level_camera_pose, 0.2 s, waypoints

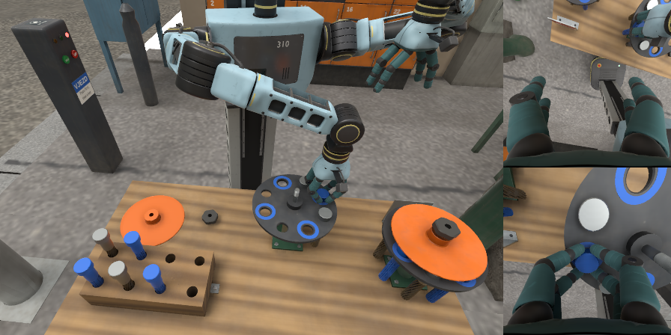R 199 527 452, 0 100 0, -100 0 -4, 6, tips 19 -11 130, 19 12 130, -19 12 130, -19 -12 130. L 361 279 597, 0 100 0, -98 0 -19, 112, tips 19 66 131, 19 -66 131, -19 -66 131, -19 66 131. Base. Camera 1441, 1 69 72, 100 -2 0
R550632363500600500400500496006t500500500i500500500m500500500r500500500 L590570399500600500402500481112t500500500i500500500m500500500r500500500 B500500500

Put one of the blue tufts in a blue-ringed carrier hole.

R550632363500600500400500496011t500497500i500503500m500503500r500497500
